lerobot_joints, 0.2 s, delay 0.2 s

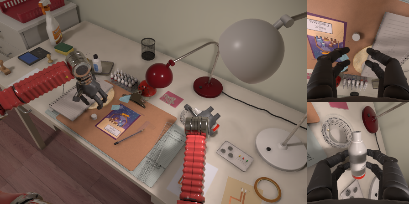R joints 22 30 -4 94 17 -62 46, 653 -445 76, 74 -16 -65, 47 -56 68, 35, tips 18 -26 146, 18 25 146, -18 25 146, -18 -26 146. L joints 62 7 -54 67 -138 94 124, 631 38 77, 16 -3 -99, 19 98 0, 40, tips 18 28 146, 18 -28 146, -18 -28 146, -18 28 147. Torso joints 417. Camera -9 -373 838, 67 16 -72, 24 -97 2
{"right_j1.pos": 21.6, "right_j2.pos": 30.3, "right_j3.pos": -3.7, "right_j4.pos": 93.5, "right_j5.pos": 16.6, "right_j6.pos": -61.9, "right_j7.pos": 45.8, "right_grip.pos": 28, "right_thumb_x.pos": 18.4, "right_thumb_y.pos": -25.6, "right_thumb_z.pos": 145.5, "right_index_x.pos": 18.4, "right_index_y.pos": 25.4, "right_index_z.pos": 146.0, "right_middle_x.pos": -18.4, "right_middle_y.pos": 25.3, "right_middle_z.pos": 145.9, "right_ring_x.pos": -18.4, "right_ring_y.pos": -25.8, "right_ring_z.pos": 145.7, "left_j1.pos": 62.0, "left_j2.pos": 6.7, "left_j3.pos": -53.8, "left_j4.pos": 67.1, "left_j5.pos": -137.7, "left_j6.pos": 94.3, "left_j7.pos": 123.7, "left_grip.pos": 32, "left_thumb_x.pos": 18.1, "left_thumb_y.pos": 28.1, "left_thumb_z.pos": 146.3, "left_index_x.pos": 18.4, "left_index_y.pos": -28.0, "left_index_z.pos": 146.5, "left_middle_x.pos": -18.4, "left_middle_y.pos": -27.7, "left_middle_z.pos": 146.2, "left_ring_x.pos": -18.4, "left_ring_y.pos": 27.8, "left_ring_z.pos": 146.5, "t1.pos": 416.7}

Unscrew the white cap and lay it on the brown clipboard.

{"right_j1.pos": 26.6, "right_j2.pos": 30.1, "right_j3.pos": -11.5, "right_j4.pos": 92.5, "right_j5.pos": 4.9, "right_j6.pos": -71.0, "right_j7.pos": 43.9, "right_grip.pos": 16, "right_thumb_x.pos": 18.4, "right_thumb_y.pos": -0.5, "right_thumb_z.pos": 135.0, "right_index_x.pos": 18.4, "right_index_y.pos": -12.6, "right_index_z.pos": 128.1, "right_middle_x.pos": -18.4, "right_middle_y.pos": -12.6, "right_middle_z.pos": 127.9, "right_ring_x.pos": -18.4, "right_ring_y.pos": 11.7, "right_ring_z.pos": 129.2, "left_j1.pos": 64.4, "left_j2.pos": 10.8, "left_j3.pos": -52.8, "left_j4.pos": 73.5, "left_j5.pos": -142.9, "left_j6.pos": 86.7, "left_j7.pos": 124.4, "left_grip.pos": 33, "left_thumb_x.pos": 18.1, "left_thumb_y.pos": 29.2, "left_thumb_z.pos": 146.3, "left_index_x.pos": 18.4, "left_index_y.pos": -29.2, "left_index_z.pos": 146.5, "left_middle_x.pos": -18.4, "left_middle_y.pos": -29.4, "left_middle_z.pos": 146.2, "left_ring_x.pos": -18.4, "left_ring_y.pos": 29.1, "left_ring_z.pos": 146.5, "t1.pos": 416.6}
